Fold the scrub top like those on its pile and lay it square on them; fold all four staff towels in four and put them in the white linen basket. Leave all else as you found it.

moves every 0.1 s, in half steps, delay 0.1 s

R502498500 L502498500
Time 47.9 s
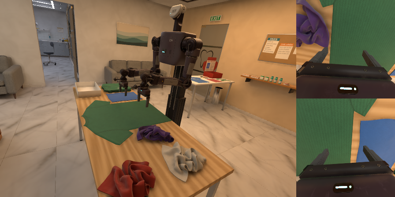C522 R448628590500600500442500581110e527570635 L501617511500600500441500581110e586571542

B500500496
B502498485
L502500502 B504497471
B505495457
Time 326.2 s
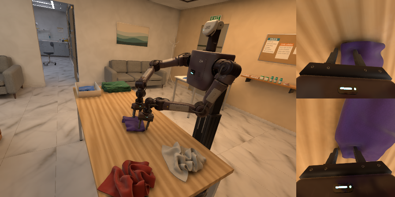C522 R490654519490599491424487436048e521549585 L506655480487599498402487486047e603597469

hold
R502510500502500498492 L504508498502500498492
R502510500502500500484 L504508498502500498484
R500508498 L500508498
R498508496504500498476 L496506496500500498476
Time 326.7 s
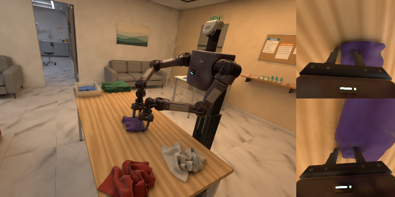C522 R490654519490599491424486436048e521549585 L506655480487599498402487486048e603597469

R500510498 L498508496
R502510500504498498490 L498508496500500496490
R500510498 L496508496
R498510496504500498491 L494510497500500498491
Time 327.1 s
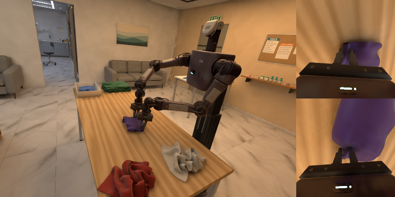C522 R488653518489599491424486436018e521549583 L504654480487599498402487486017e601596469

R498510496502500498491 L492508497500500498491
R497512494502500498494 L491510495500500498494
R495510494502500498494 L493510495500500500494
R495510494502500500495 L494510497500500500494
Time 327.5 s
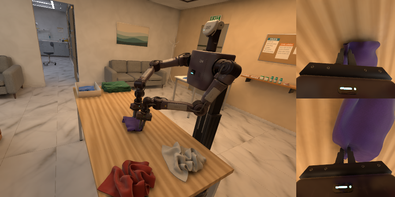C522 R487653517490599491424487436010e521549581 L502654480488599498402488486011e598595470

R495512494502500500495 L494512497500500500494e493498493
R496512496502500500495 L495512494500500500495e493498491
hold
R498512498
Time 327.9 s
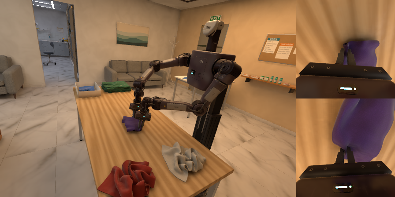C522 R486653516491599492424488436009e520549580 L501654480487599498402487486010e597594469

hold
L502512496
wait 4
R494490497500504502500 L499490492500494500500
R488468495498510504500 L495468488500490502500
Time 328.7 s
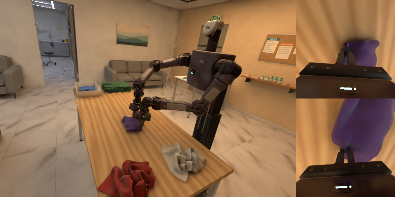C522 R486653516491599492424488436009e520549580 L501654480487599498402487486010e597594469

R481454494498512504500 L491452487498488504500
R481444492498510504500 L491442487499488506500
R481436490498510504500e491468495 L491436487499488506500
R481436490496510504500 L489436485499486506500
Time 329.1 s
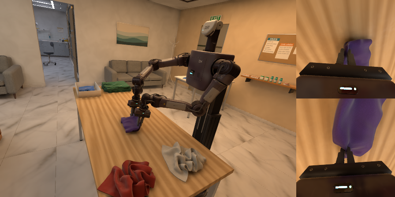C522 R481643514488599491420485442007e519543582 L498643477485599496404485477009e597594467

R475434486497510508500 L482436481497486508500
R471434487495510510500 L476434480497488510500
R466430483493510511500 L472430478497488512500
R462428481493510511500 L472428476495486512500
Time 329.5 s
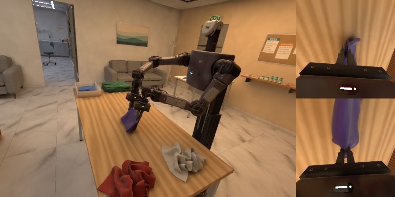C522 R476630512482598489417479448007e518539583 L494631474480598493407479469009e594593464

R462428479495510510500 L472430474495486512500
R464434479495508510500 L471434472495488512500
R464440479493506513500 L471440470495490512500
R464444481493502513500 L471446472493492513500
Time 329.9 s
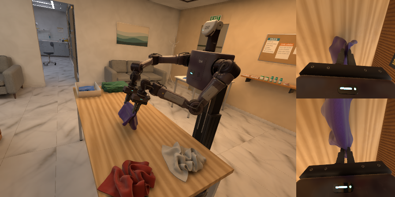C522 R467615507474596486416470455007e517533582 L487616469473595488413470462009e588589460

R466450481495500512500 L471450472493494513500
R466452479495500514500 L471454470493494513500
R468456477495500514500 L471458468491494513500
R470462477495500512500e497486484 L475462470491494513500
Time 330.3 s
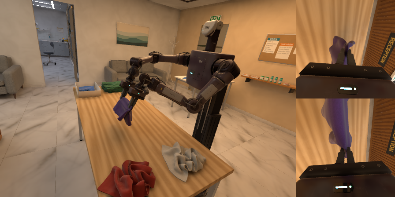C522 R459603501464591481419459457007e517529580 L479603463464591482418459459009e582584456

R483476487497500508500e497488490 L486478479
R494492499
R500500504500502502500
hold
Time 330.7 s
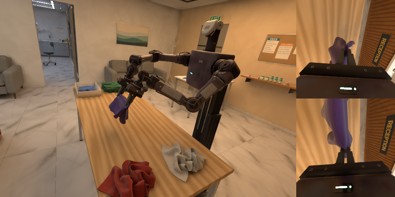C522 R455599498461589479421455458007e517527579 L476599460460589479421455459009e581583455

hold
R500500504
hold
hold
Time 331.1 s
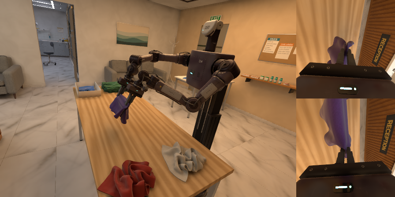C522 R455599498460589479421455459007e517527579 L476599460460589479421455459009e581583455

hold
hold
hold
hold
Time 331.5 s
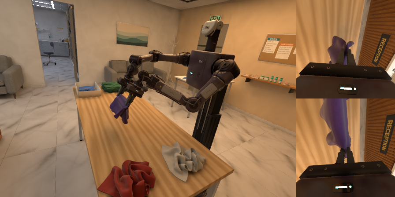C522 R455599498460589479421455459007e517527579 L476599460460589479421455459009e581583455

hold
hold
hold
hold
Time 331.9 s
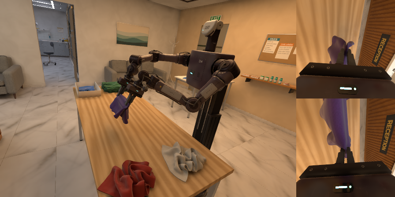C522 R455599498460589479421455459007e517527579 L476599460460589479421455459009e581583455

hold
hold
hold
hold
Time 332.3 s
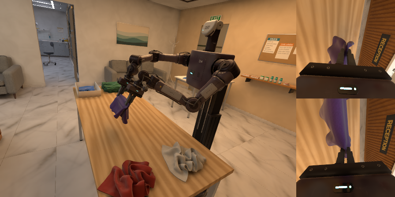C522 R455599498460589479421455459007e517527579 L476599460460589479421455459009e581583455

hold
hold
hold
hold
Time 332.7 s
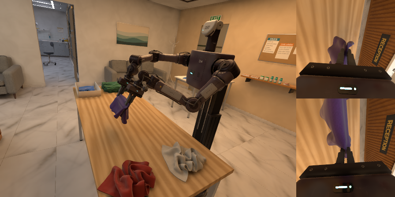C522 R455599498460589479421455459007e517527579 L476599460460589479421455459009e581583455

hold
hold
hold
hold
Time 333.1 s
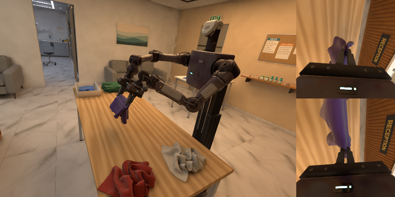C522 R455599498460589479421455459007e517527579 L476599460460589479421455459009e581583455

hold
hold
hold
hold
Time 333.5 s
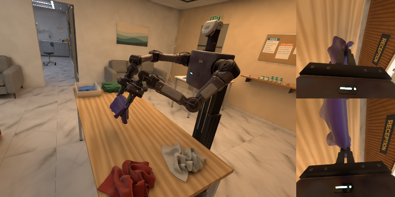C522 R455599498460589479421455459007e517527579 L476599460460589479421455459009e581583455

hold
R504500500 L502500502
R506500495 L500500504
R506500497 L500502504
L502500502500500502500
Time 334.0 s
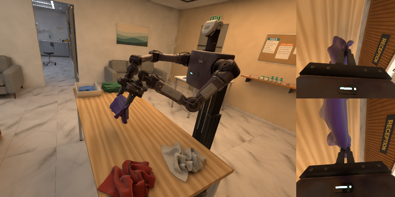C522 R456599498460589479421455459007e517527578 L476599460460589479421455459009e580583455

hold
hold
hold
hold
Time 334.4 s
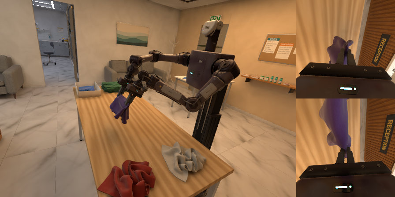C522 R456599498460589479421455459007e517527578 L476599461460589479421455459009e580583455

hold
R504498500
L502498500
R504498500
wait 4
B500499500
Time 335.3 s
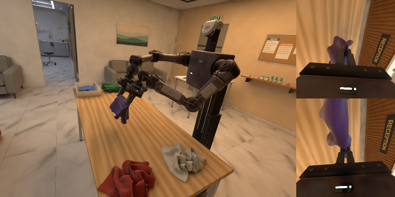C522 R456599498460589479421455459007e517527578 L476599461460589479421455459009e580583455

B501496500
B503491500
R502498502 B505486500
B507481500
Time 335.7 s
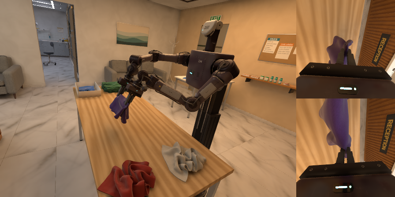C522 R454599500460589479421455458007e515527581 L474599463460589479421455458009e578583458

B508476500
B510472501
B511468501
B512464500
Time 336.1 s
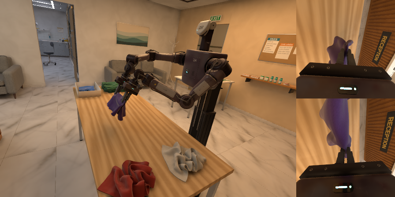C522 R446599510460589479421455458007e507527591 L466599473460589479421455458009e570583468

B513460500
B515457501
B516453501
B517449500
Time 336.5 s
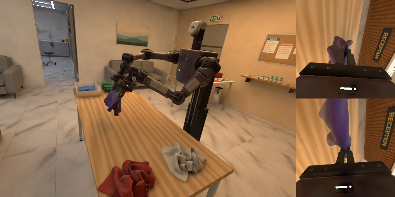C522 R434599526460589479421455458007e494527606 L454599489460589479421455458009e558583483

B518447500
B520444501
B520442501
B521440501
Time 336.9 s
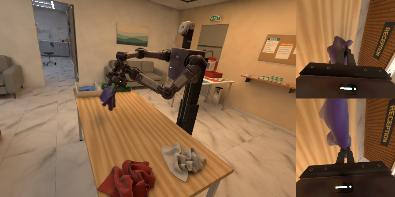C522 R418599546460589479421455458007e478527627 L438599509460589479421455458009e543583504

B521438501
B522436501
B522435501
B522434501
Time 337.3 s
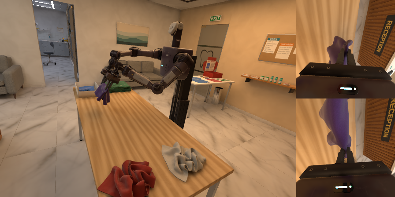C522 R400599568460589479421455458007e460527649 L420599532460589478421455458009e525583527

B522434501
B523434501
B523435500
B522435500
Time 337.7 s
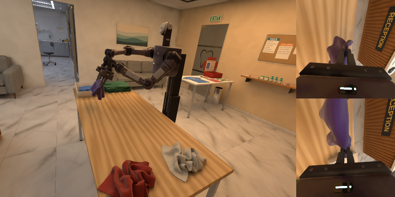C522 R381599592460589479421455458007e441527673 L401599556460589478421455458009e506583551

B522436501
B522437502
B521439501
B520441500
